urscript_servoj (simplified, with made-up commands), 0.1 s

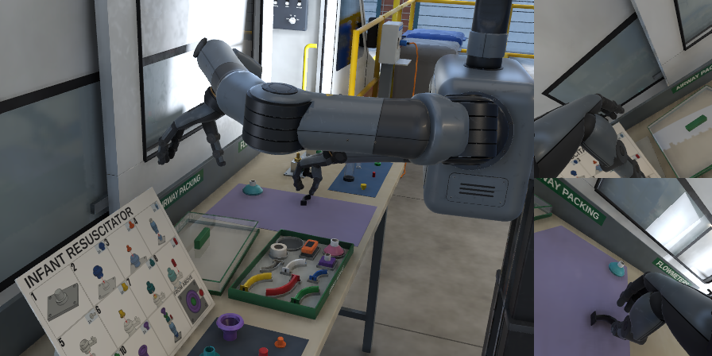R joints -18 44 9 91 34 -37 18, 451 -603 895, 11 -5 -99, 92 -37 12, 27, tips 17 25 124, 25 68 125, 6 68 125, -13 40 67. L joints 85 44 -68 89 -119 77 -115, 606 -8 1181, 0 0 -100, -100 0 0, 96, tips 17 13 122, 29 -106 123, 6 -107 125, -18 -107 121. Torso joints 799. Camera 185 1162 1624, 20 -91 -37, -97 -23 3
right: servoj([-0.3120, 0.7759, 0.1503, 1.5855, 0.5953, -0.6417, 0.3088])
right: rq_move(184)
right: set_thumb([0.017, 0.025, 0.124])
right: set_index([0.025, 0.068, 0.125])
right: set_middle([0.006, 0.068, 0.125])
right: set_ring([-0.013, 0.040, 0.067])
left: servoj([1.4900, 0.7685, -1.1925, 1.5500, -2.0840, 1.3487, -2.0138])
left: rq_move(0)
left: set_thumb([0.017, 0.013, 0.122])
left: set_index([0.029, -0.106, 0.123])
left: set_middle([0.006, -0.107, 0.125])
left: set_ring([-0.018, -0.107, 0.121])
set_torso([0.799])

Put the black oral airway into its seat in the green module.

right: servoj([-0.2927, 0.7562, 0.1293, 1.5412, 0.5834, -0.6105, 0.2976])
right: rq_move(216)
right: set_thumb([0.017, 0.031, 0.124])
right: set_index([0.024, 0.062, 0.125])
right: set_middle([0.006, 0.062, 0.125])
right: set_ring([-0.013, 0.040, 0.066])
